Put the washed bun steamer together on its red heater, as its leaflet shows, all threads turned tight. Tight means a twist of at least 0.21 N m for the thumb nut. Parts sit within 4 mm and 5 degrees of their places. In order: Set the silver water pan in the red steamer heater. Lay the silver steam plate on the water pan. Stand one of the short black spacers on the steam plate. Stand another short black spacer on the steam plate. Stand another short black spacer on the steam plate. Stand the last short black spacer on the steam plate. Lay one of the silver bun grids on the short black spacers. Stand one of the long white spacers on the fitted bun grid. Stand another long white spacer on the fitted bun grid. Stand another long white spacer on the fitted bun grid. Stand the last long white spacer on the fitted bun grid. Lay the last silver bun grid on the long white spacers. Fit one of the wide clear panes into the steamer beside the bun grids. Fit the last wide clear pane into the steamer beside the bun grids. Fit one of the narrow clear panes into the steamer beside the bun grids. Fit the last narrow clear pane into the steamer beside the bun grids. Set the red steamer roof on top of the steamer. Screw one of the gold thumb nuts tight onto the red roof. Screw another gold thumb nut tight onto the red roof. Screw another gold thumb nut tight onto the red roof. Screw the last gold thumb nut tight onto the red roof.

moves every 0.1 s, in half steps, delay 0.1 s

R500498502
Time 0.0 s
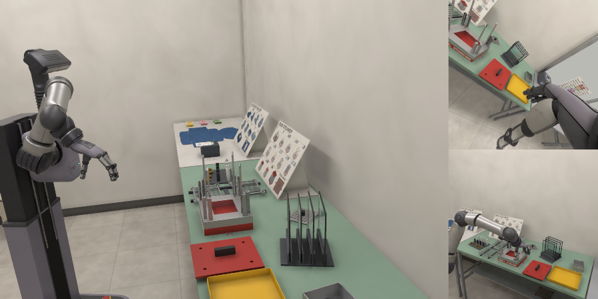C517 R401591499500600500599500488081t513490603i518589604m503590605r489590602e354535568

R500494502
R500480502e500482500
R498462502e500464500
R498442502e498448500
R498432504e498442500
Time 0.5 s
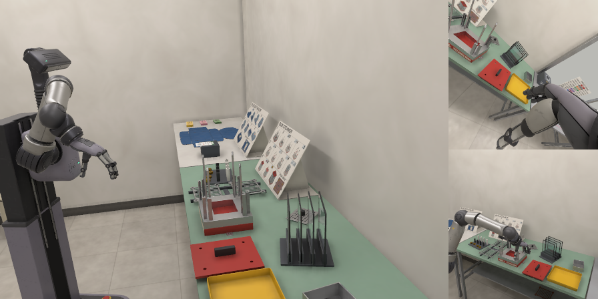C517 R401587499500600500599500488081t513490603i518589604m503590605r489590602e354531568

R500434504e498442500
R500438502e500442500
R500440502e500442500
R500446502e502442500
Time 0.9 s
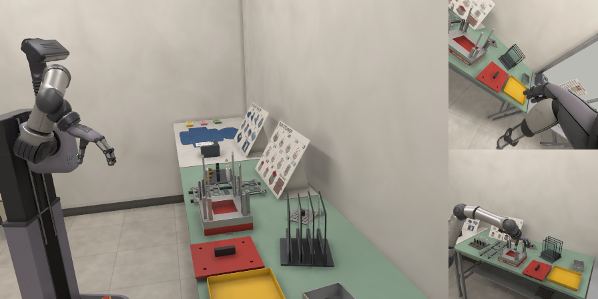C517 R401577499500600500599500488081t513490603i518589604m503590605r489590602e354522568

R500460502e502452498
hold
hold
hold
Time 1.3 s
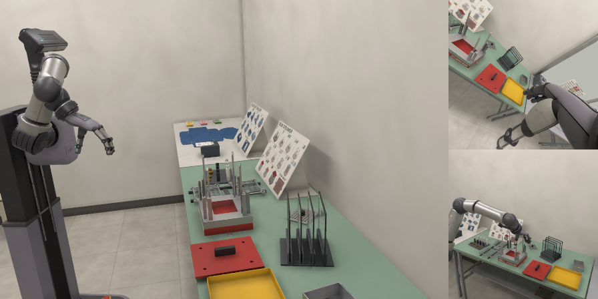C517 R401571499500600500599500488081t513490603i518589604m503590605r489590602e354516568

hold
R498498504
hold
hold
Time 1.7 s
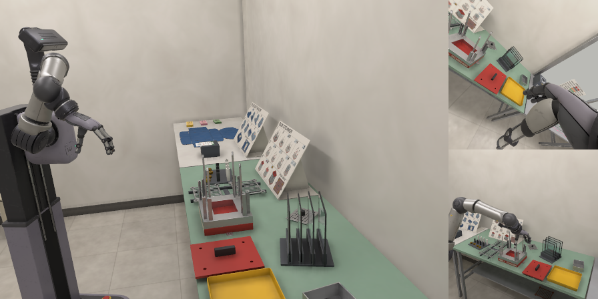C517 R401571499500600500599500488081t513490603i518589604m503590605r489590602e354516568

Rt500499500i500502500
Rt500494498i500507497m500504498r500502499
Rt498487493i500514492m500511494r500508496
Rt500483488i500519487m500515490r500513492
Rt501485488m500515489r500514491
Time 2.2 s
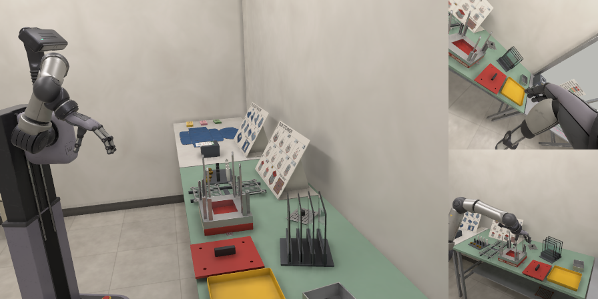C517 R401571499500600500599500488081t512478598i518601599m503599600r489597599e354516568

Rt501491491i500511490m500512491r500514490
Ri500504495r500510492
R500498502t500498498
Rm500501499
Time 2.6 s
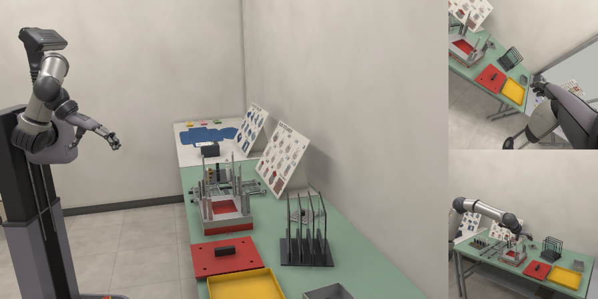C517 R401571499500600500599500488081t513469589i518610590m503610591r489611588e354516568

B502499501
B507496503
B514491506
B521485509
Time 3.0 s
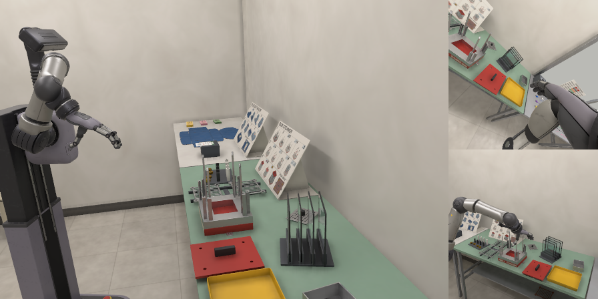C517 R404570499500600500599500489081t513469589i518610590m503611591r489611588e357516566

B529480512
B536477515
B541473517
B546470519
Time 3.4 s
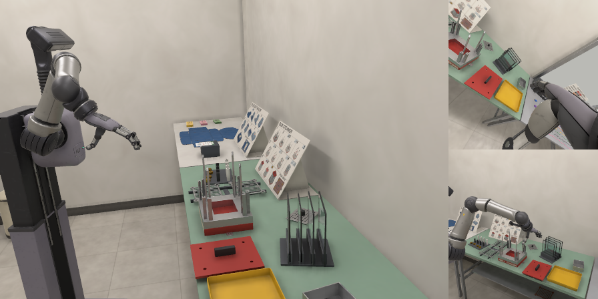C517 R420571492500600500600500492081t513469589i518610590m503611591r489611588e367516560

B551467521
B554465523
B557463524
B559463525
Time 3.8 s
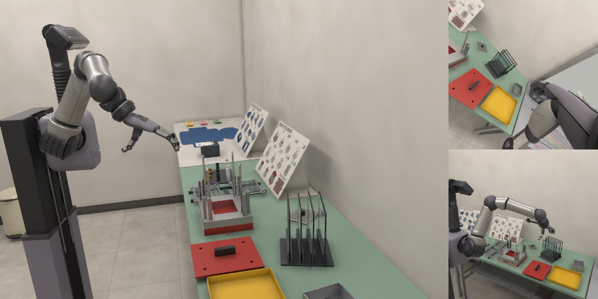C517 R452571482500600500600500500081t513469589i518610590m503611591r489611588e397516544

B559462525
B559462525
B558463524
B555464523
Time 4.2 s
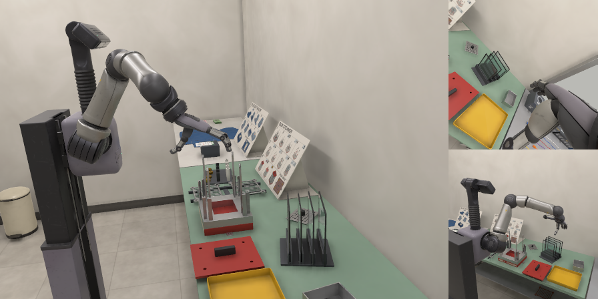C517 R486571474500600500600500507081t513469589i518610590m503611591r489611588e426516533

B552466522
B548469520
B543472518
B537476516
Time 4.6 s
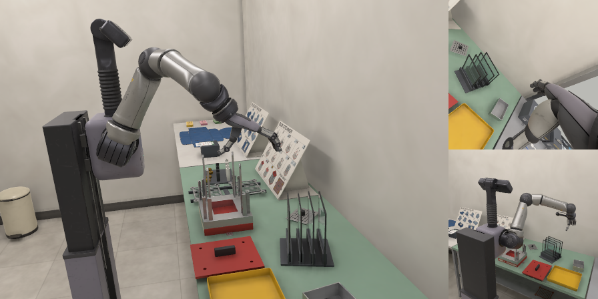C517 R511571470500600500599500513081t513469589i518610590m503611591r489611588e445516526

B531480514
B525484510
B518488507
B510493504
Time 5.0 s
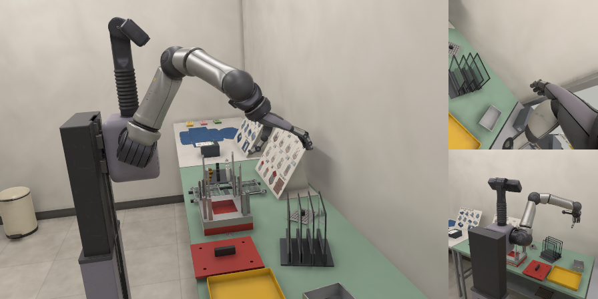C517 R529571468500600500599500517081t513469589i518610590m503611591r489611588e463516521

hold
hold
hold
hold
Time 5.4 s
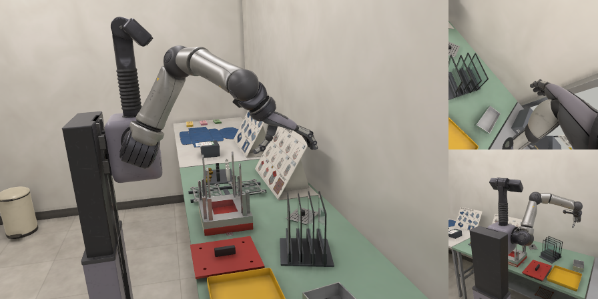C517 R529571468500600500599500517081t513469589i518610590m503611591r489611588e464516520

hold
hold
hold
hold
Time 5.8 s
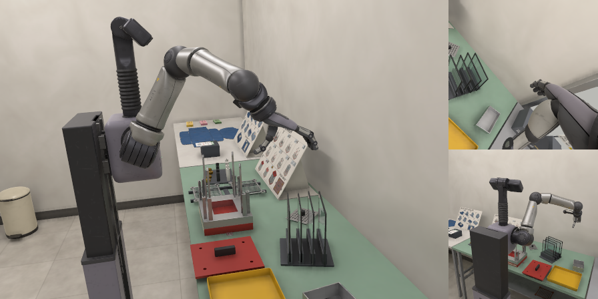C517 R530571467500600500599500517081t513469589i518610590m503611591r489611588e464516520

hold
R500506504502500502500
R500518510506500508500
R500536520510502518500e510504488
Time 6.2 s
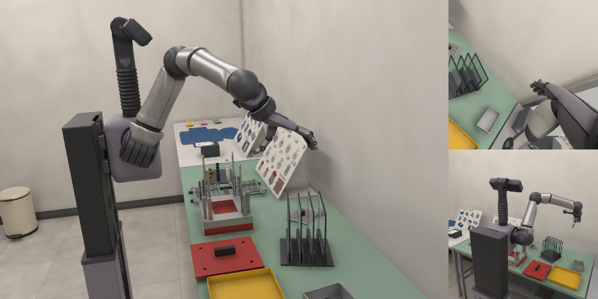C517 R529572468499600501599501517081t513469589i518610590m503611591r489611588e465516520

R498554530514502528500e514506482
R497570540519504536500e518510474
R495584550521504544500e523514468
R491594558523506552500e527518462
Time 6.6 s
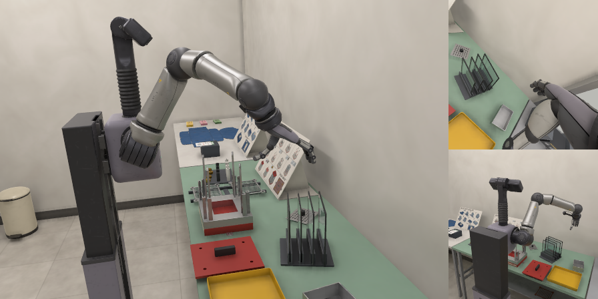C517 R529582473481598511597517516081t513469589i518610590m503611591r489611588e467517516

R487602566521506560500e531522457
R481604570519508564500e535528451
R479602574513508566500e535532447
R479598574507510566500e535536443
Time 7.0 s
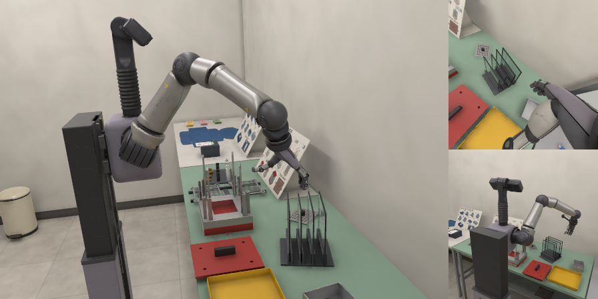C517 R526596483454586521589543516081t513469589i518610589m503611591r489611588e471520511

R481590574499512564500e535540439
R487582572493512558500e533546437
R497570566485514548500e531548433
R511560560479518536500e527552432
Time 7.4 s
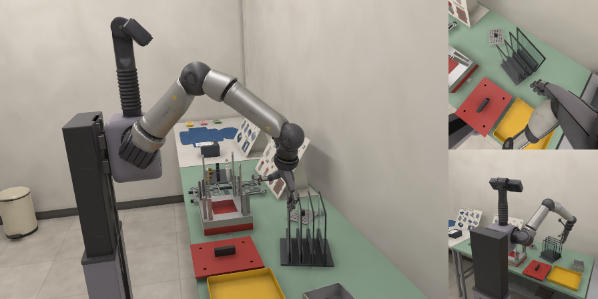C517 R522610495428565525569571511081t513469589i518610589m503611591r489611588e477526502

R525548552472522522500e521554432
R541536543468528509500e517556432
R548532527464530499500e515560432
R544540507462528495500e515566436
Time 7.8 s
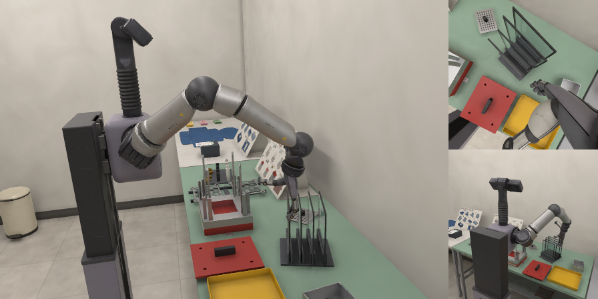C517 R527619503424560524559580489081t513469589i518610589m503611591r489611588e482537489

R538550485458526491500e513572440
R535554467458524487500e509574442
R541550453458528479500e505574444
R547540441458532473500e499572446
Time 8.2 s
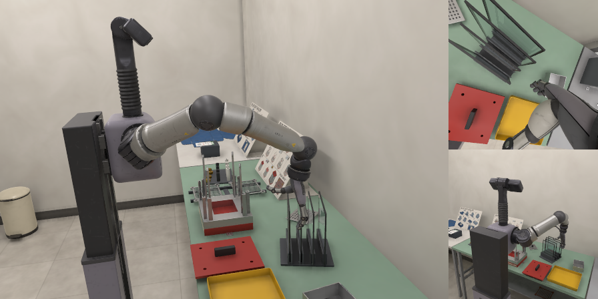C517 R534627500430569520560571464081t513469589i518610589m503611591r489611588e484549480

R553530431457538465500e493568448
R559518421459542461500e487566450
R559508413463544457500e481558452
R556498405465546455500e479552456
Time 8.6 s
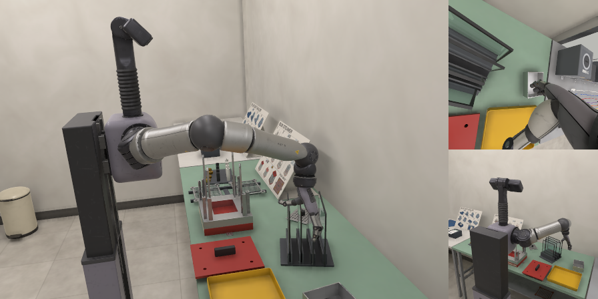C517 R542632490446583517561552440081t513469589i518610589m503611591r489611588e483557474

R550488399467548453500e477546458
R544482399469548455500e473540462
R536476399471544456500e477538466
R528472406475540460500e478532470
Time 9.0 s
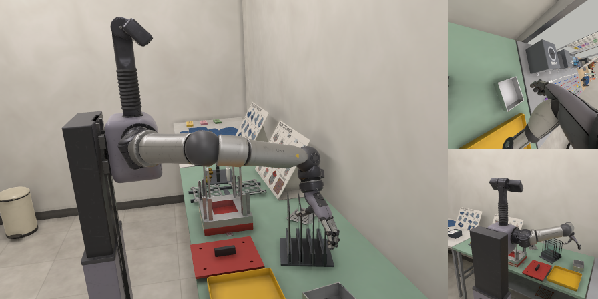C517 R552631472476596511550522417081t513469589i518610589m503611591r489611587e479566466

R521472414477536464500e478524474
R515472426482532470500e482520480
R509476440484526474500e486516484
R505480456488518482500
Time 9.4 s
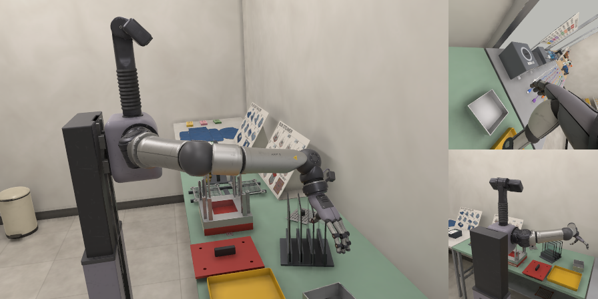C517 R556627458495600503536505407081t513469589i518610589m503611591r489611587e476570462

R502488472492512488500
hold
hold
R500496500
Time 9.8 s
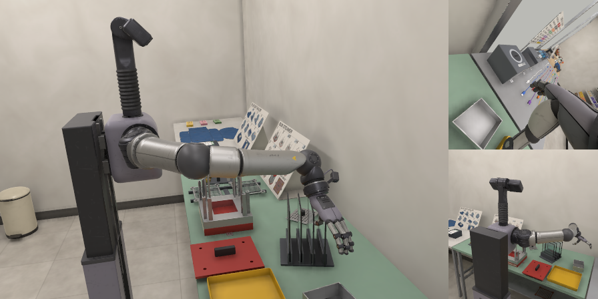C517 R557625455500600500532500405081t513469589i518610589m503611591r489611587e475570461

hold
hold
R498498502
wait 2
R496496504
hold
R496496504
hold
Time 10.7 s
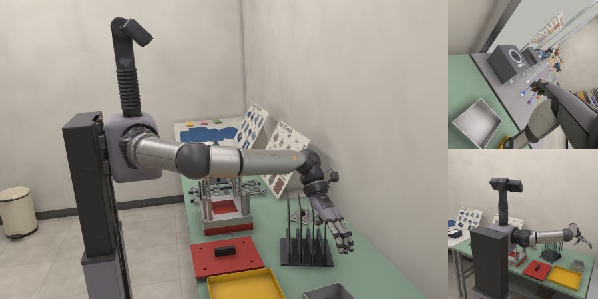C517 R557625455500600500531500405081t513469589i518610589m503611591r489611587e475570461

hold
R498502502t500500501i500499501m500499501r500499501
R498520502t500504504r500494504
R498546502t500507505i500496503m500497501
R500580502t500502502i500498503m500497503r500497502
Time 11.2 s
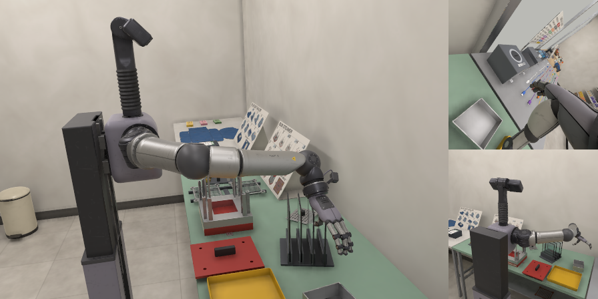C517 R556628455500600500531500405081t513472592i518608591m503609592r489607591e475571461

R502608502t500505503i500497502m500497501r500499501
R502626502t500517509i499490505m500493503
R500632502t500501501i500497501m500499500e522552524
R500620502t500508504i500492504m500497502
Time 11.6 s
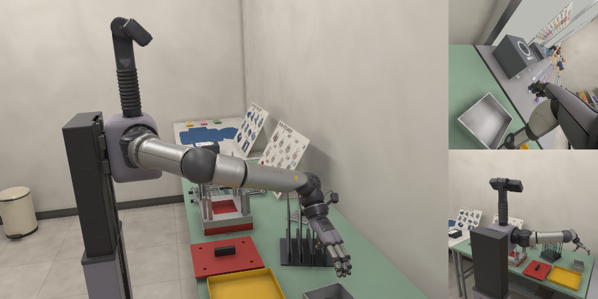C517 R557644455500600500531500405081t513481598i517602595m503604594r489606591e478574463

R498604502t500491495i500504499m500502501
R498582502t500501501i500500501m500500501
R498564502t500493496i500505498m500501500
R498540502
